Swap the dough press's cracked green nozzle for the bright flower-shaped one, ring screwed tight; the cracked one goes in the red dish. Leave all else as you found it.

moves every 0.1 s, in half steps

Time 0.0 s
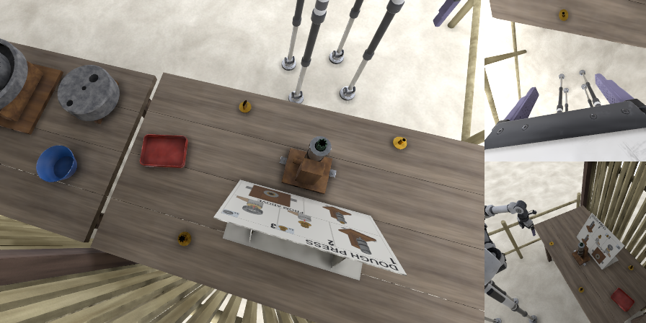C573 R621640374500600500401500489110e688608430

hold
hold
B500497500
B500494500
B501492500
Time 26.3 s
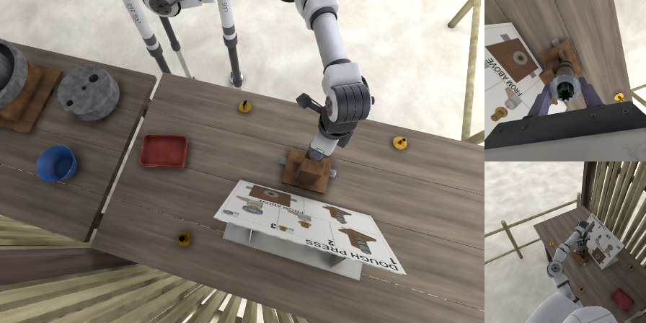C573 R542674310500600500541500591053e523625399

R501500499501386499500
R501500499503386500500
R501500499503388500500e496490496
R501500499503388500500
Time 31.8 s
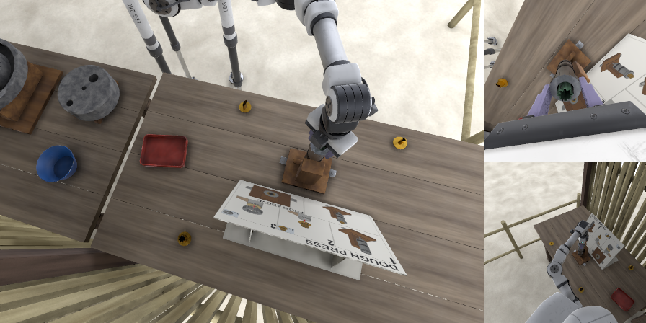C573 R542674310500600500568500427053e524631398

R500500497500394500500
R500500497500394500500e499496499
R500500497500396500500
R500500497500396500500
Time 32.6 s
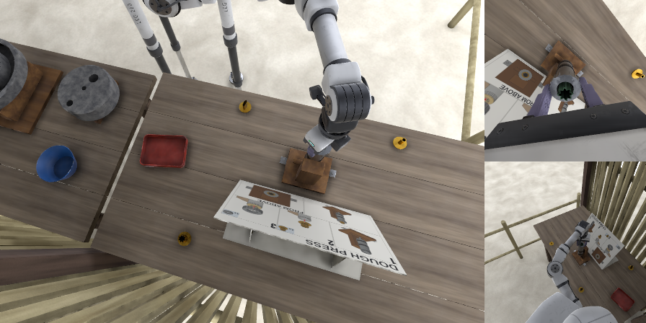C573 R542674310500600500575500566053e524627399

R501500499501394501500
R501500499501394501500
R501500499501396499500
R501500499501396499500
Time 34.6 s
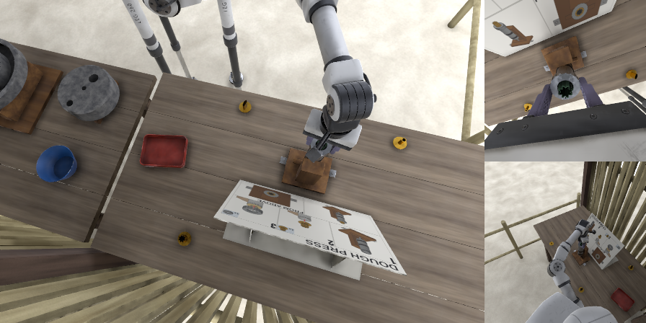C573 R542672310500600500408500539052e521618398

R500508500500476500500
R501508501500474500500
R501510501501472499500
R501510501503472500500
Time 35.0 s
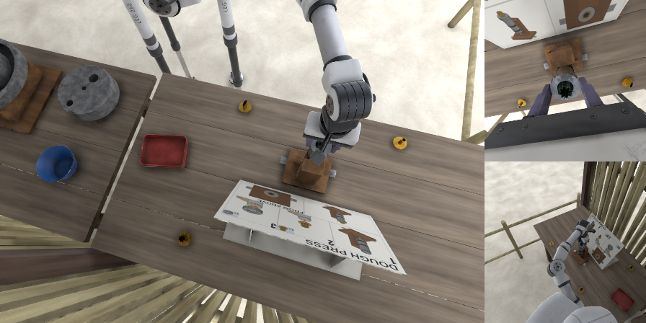C573 R542672310501600500403501526053e521618398

R501504501501480501500
R500498500
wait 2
R500498500500494500512
hold
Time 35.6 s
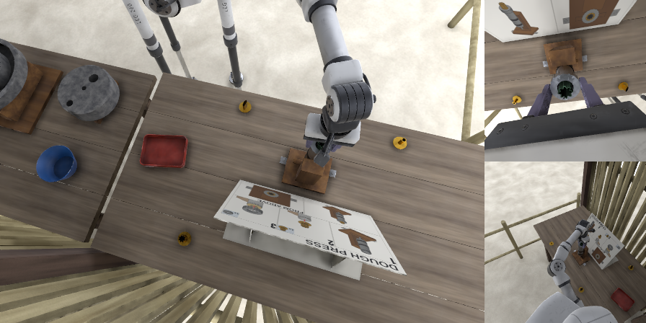C573 R542672310500600500402500519053e520617398

hold
hold
hold
R500500500500498500500
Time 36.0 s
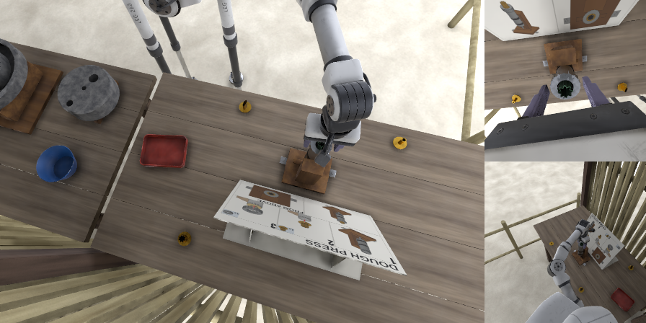C573 R542672310500600500402500518065e520617398

R500502500500516500500
R500502500500548500500
R500504500500570500500
R500504500499576501500
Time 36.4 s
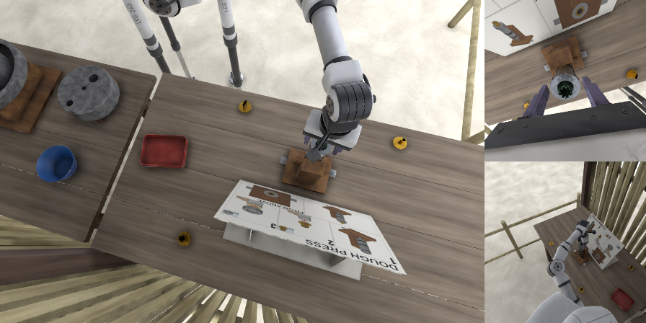C573 R542673310500600500411500546065e521619398

R500504500499576501500
R500504500500576500500
R500504500500576500500
R500504500500578500500
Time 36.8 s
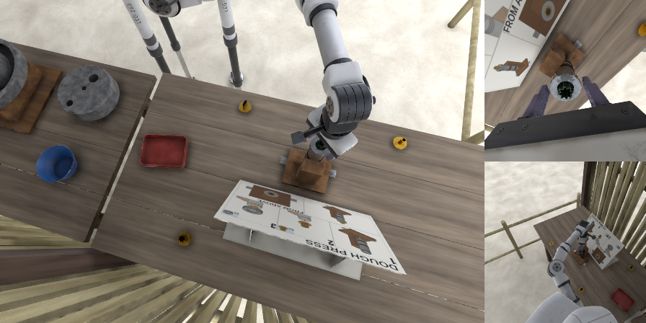C573 R542673310500600500451500587065e522622398

R500502500500560500500
R500502500500528500500
hold
hold
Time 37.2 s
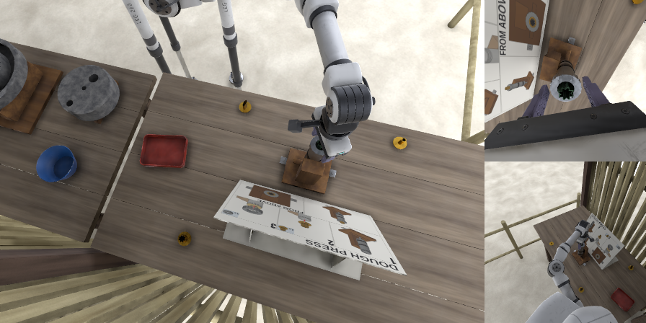C573 R542674310500600500476500597065e522623398

R500500500500500500460
R500500500500500500460
R500500500500500500460
hold
R500500500500500500460
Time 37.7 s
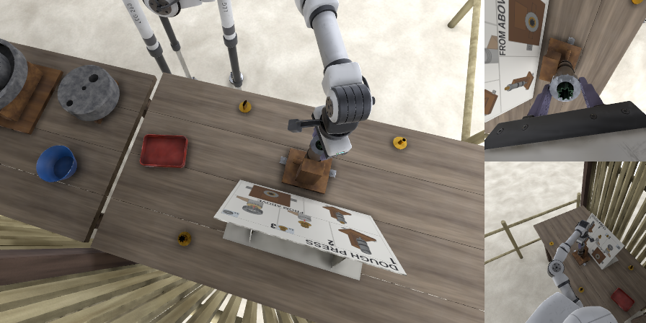C573 R542674310500600501476499597053e522623398

R501500499499500499490
R501500499499476499490
R501498499500434500490
R500498497500402500500
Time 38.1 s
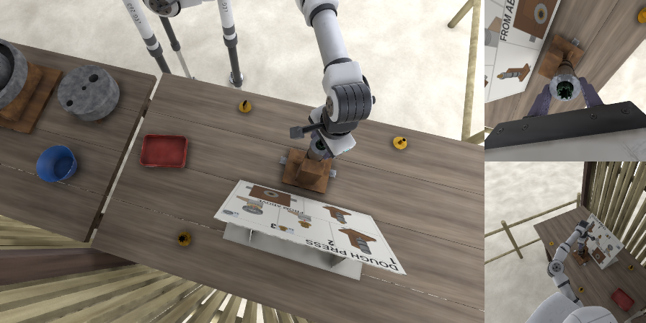C573 R543674310500600500449500586054e522622398

R499498499500390500500
R500498497501386499500
R500500497501388501500
R500496500500410500500
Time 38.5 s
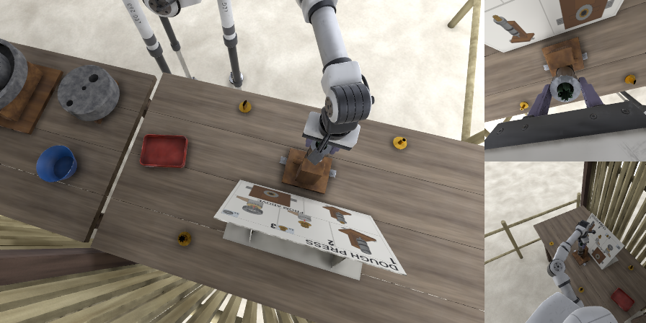C573 R542674310500600500404500526053e521618398

R501490501500452500500
R500488500501482501490
R500488500501494501490
R500488500500496500490
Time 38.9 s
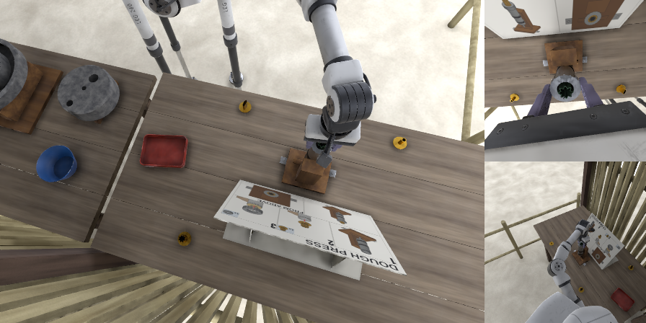C573 R542672310500600500401500514053e520616398

hold
hold
hold
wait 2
R500480500
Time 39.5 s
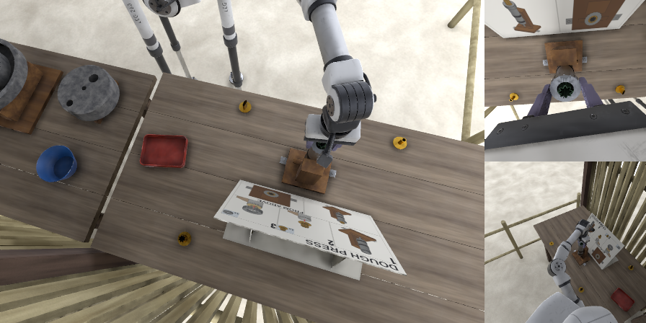C573 R542672310500600500401500513053e520616398

R500458500
R499442501500510500500
R493440502500520500500
R479452502500528500500
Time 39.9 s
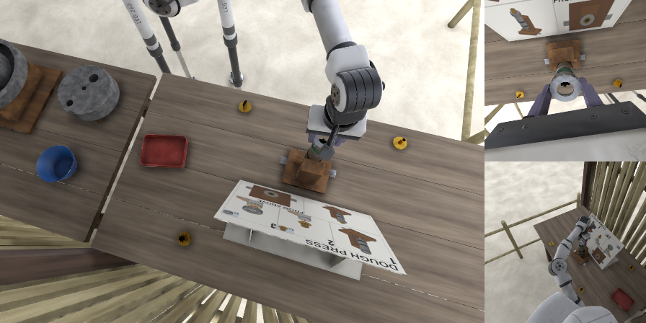C573 R542661310500600500402500520053e518612397

R463470506500534500500
R451490508500538500500e505498518
R446508509500538500500
R445520511500538500500
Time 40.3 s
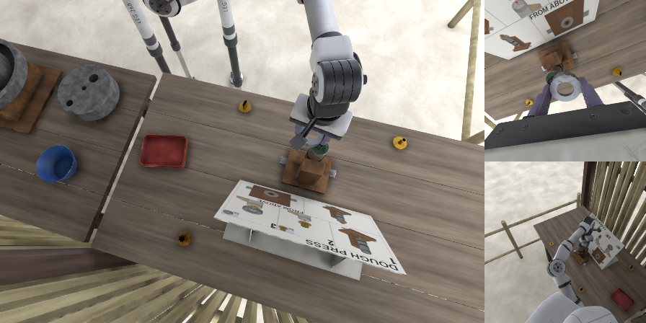C573 R532658311501600500411501546053e518611400

R445522511500538500500e517530514
R446522509500538503500e519536510
R448524508500538503500e511524508
R448526508500538500500
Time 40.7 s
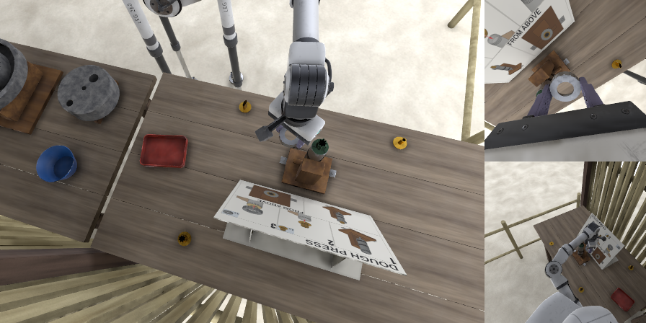C573 R520663313500600500428500569053e521616403

R449532509500538500500
R453536508500540500500
R456538508500540500500
R458542506501538501500
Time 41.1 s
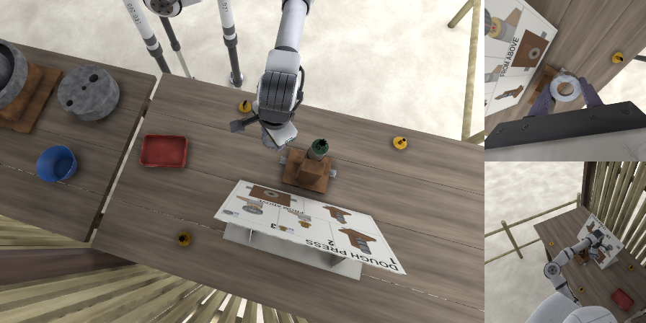C573 R510671315501600500452500588053e523619404

R462544505501538501500
R465548505499538501500
R469550506499538501500
R475552506500538500500
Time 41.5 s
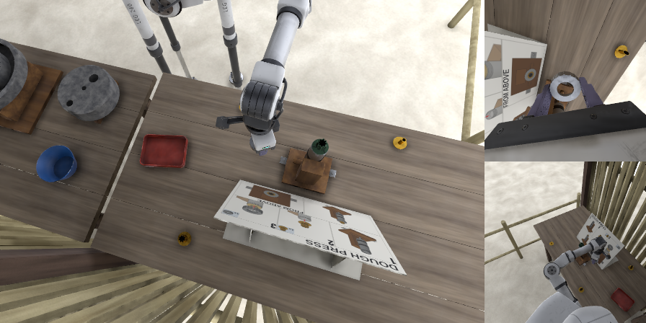C573 R502681316500600500478500598053e524625404

R477554503500538500500
R482556502500538500500
R484558502500538500500
R489558503500538500500
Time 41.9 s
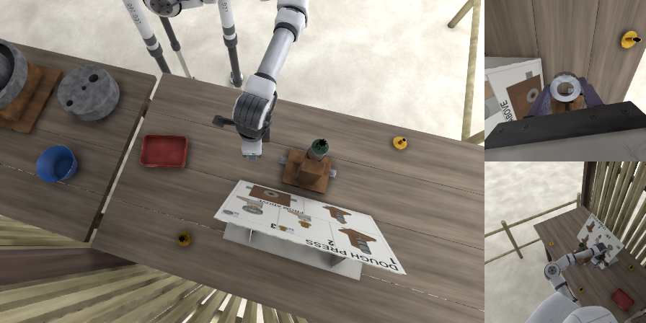C573 R498694316500600500507500600053e526632403

R490558502499538501500
R490558502499538501500
R493558502500538500500
R496558501500538500500e503536494
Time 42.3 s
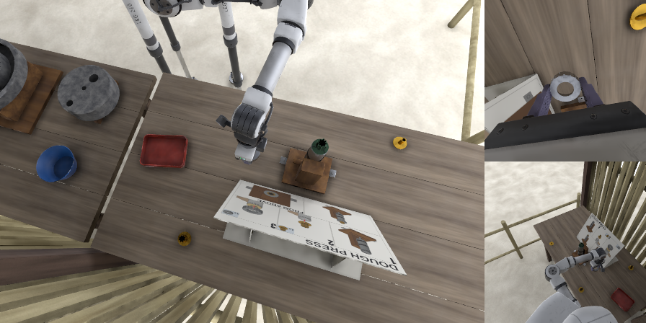C573 R496707317500600500536500593053e527639402

R494558500500538500500e504540499
R496556501500536500500
R497554500500532500500
R500544500499518499500
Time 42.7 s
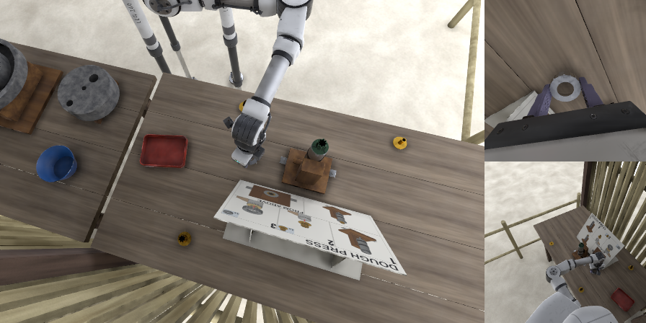C573 R495719317500600501559500580053e527647400

R500530500499506499515
R500516500
hold
hold
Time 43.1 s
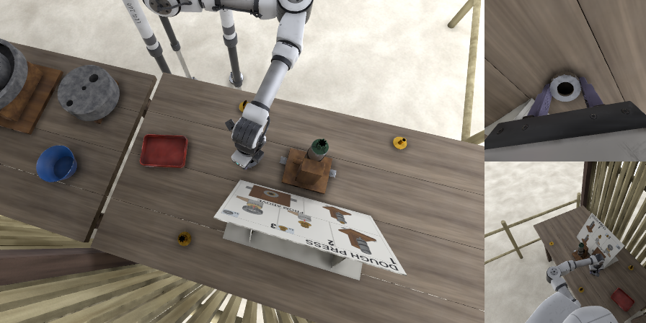C573 R495723317501600500562500579058e527649400

hold
hold
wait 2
R500482500500494500500
R503462500500486500482
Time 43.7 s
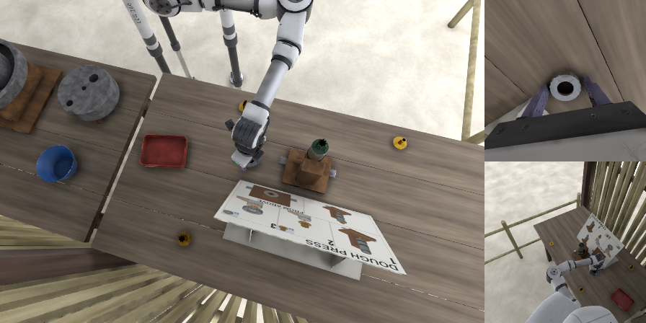C573 R495722317500600500560500580068e527648400

R513440498500478500500
R525426497500472500500
R539420494500468500500
R549420492501466501500
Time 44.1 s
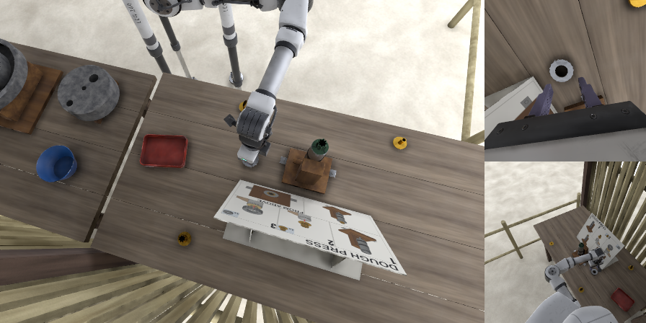C573 R501707316501600500543500590050e527640403

R556418490501466501500
R558418489500466500500
R556418490500466500500
R556418490500466500500
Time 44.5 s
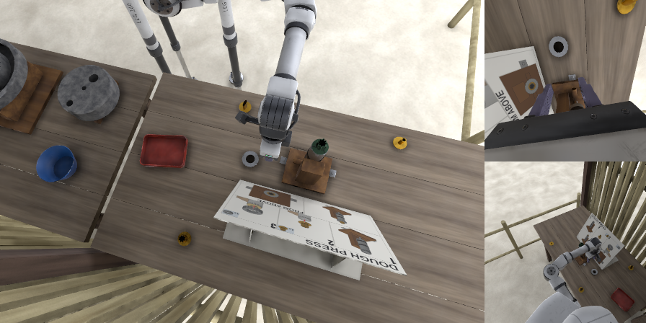C573 R513689314500600500519500598050e526631404

R556418490500464500500
R556418490501464499500
R558420492501466499500
R559424490500466500500
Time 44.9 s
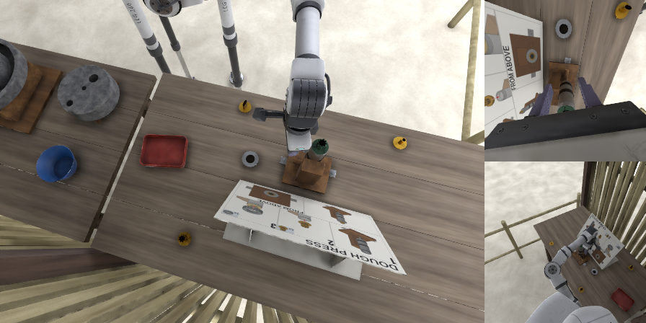C573 R525671313500600500492500600050e523622403

R566440489500468500500
R570460487501470499500
R561484489501476499500
R545498491499484499500
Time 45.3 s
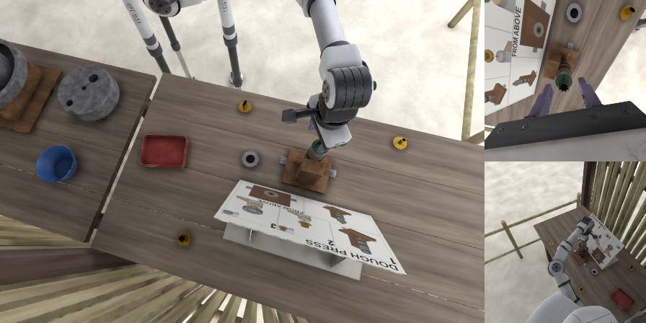C573 R539661310500600500470500595050e521619398

R525504497499492499500
hold
hold
hold
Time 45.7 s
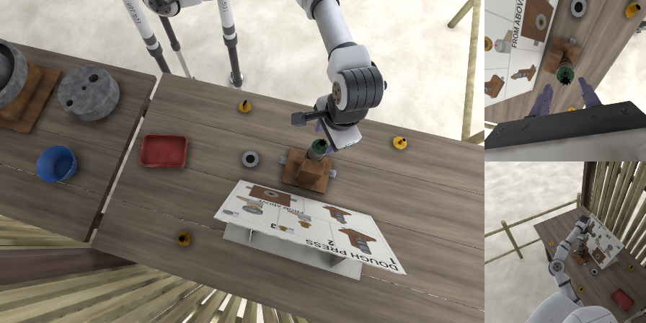C573 R542662310500600500467500594050e521619397

R500510500500500500488
R500522500e506518500
R500536500
R500542500
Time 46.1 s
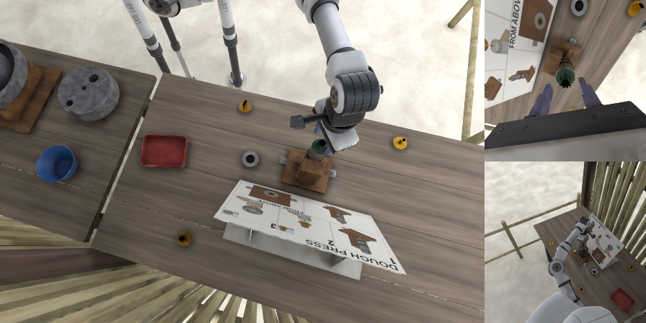C573 R542666310500600500467500594049e522622397

R500538500
R500526500
R500514500
hold
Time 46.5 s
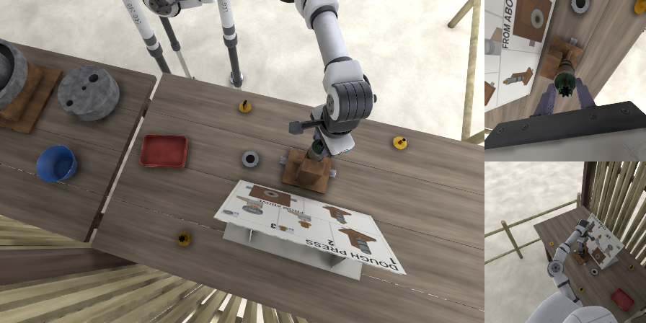C573 R542672310500600500467500594038e523625398

hold
R500500500500500500462
hold
hold
hold
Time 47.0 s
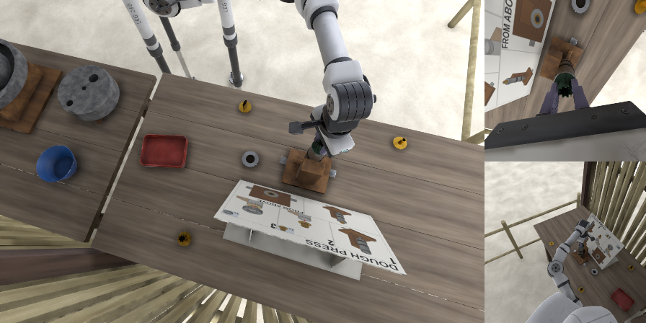C573 R542672310500600500467500594024e523625398

hold
hold
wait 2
R500480500
R494462500500502500500
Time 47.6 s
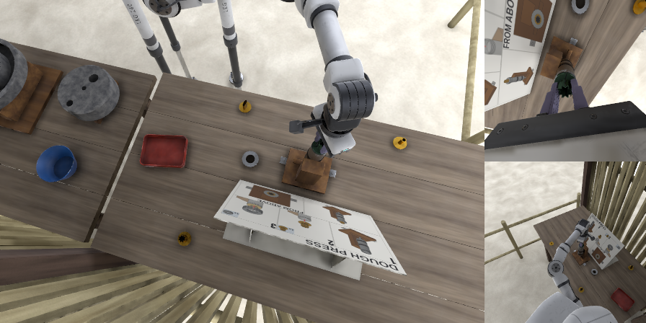C573 R542670310500600500467500594023e523624398

R475460503500506500500
R452470507500508500500
R424480513500510500500
R401486516500512500500
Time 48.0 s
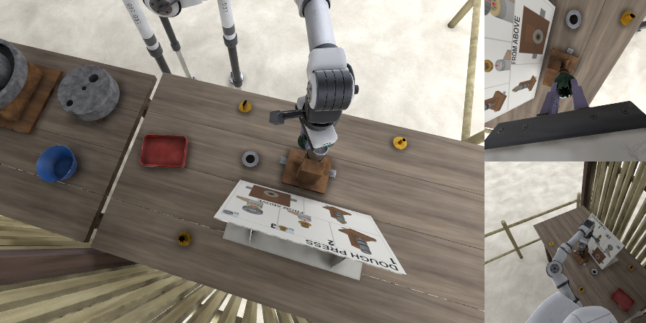C573 R529664312501600499473501596023e522620400

R393494516501514501500
R390502516501514501500
R390512516501514501500
R390518516501514501500
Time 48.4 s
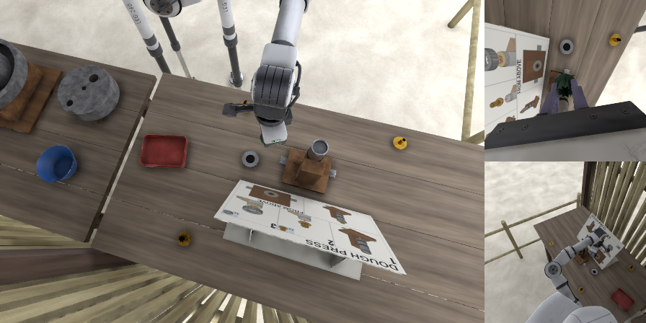C573 R506665315501600500484500599023e522617403

R393526516500516500500e501506493
R396532516499516501500
R397540515500514503500
R400546515501514501500
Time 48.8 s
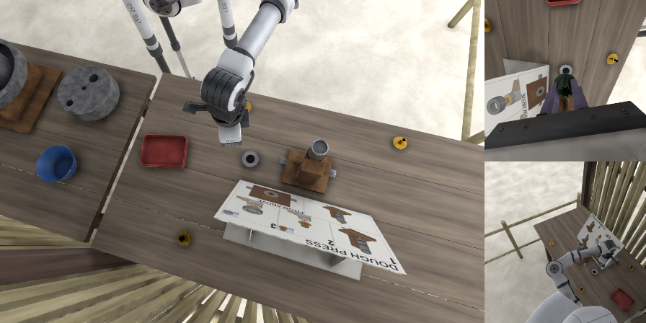C573 R483673318500600500495500600023e521618401

R403552515500514500500
R403556515500514500500
R403556515501514501500
R405554514501514501500e488520446
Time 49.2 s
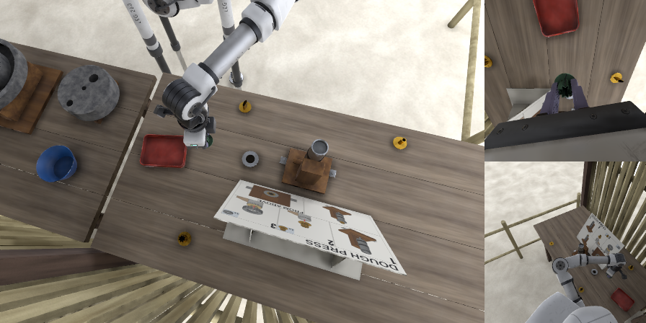C573 R462685320501600501505499600023e520620391

R405554514499514501500e483522442
R405556514499514501500e478520437
R405556514500514500500e470518430
R405554514500514500500
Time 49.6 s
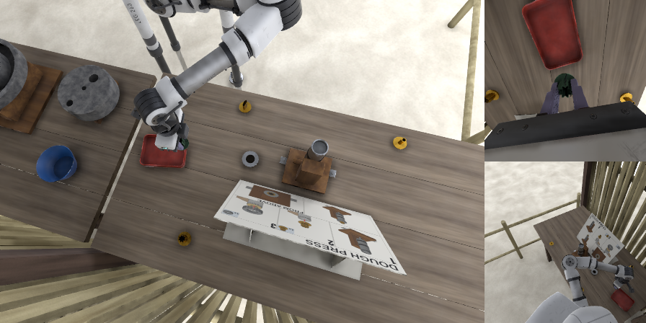C573 R441697323501600500516500599023e515624377

R405554514500514500500
R410552513499514501500
R429540510499512501500
R451526508501508501500
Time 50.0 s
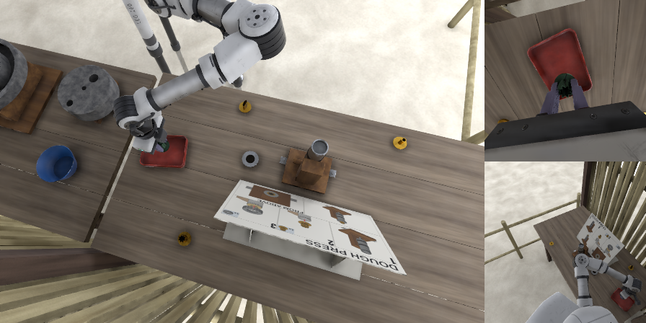C573 R424707325500600500525500597023e506628362

R476514505
R493504502
hold
hold
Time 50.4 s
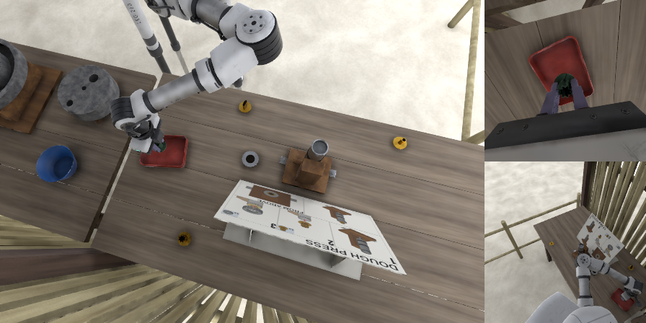C573 R422709326500600501526499597023e504630359

R500514500
R500530500
R500542500
R500546500
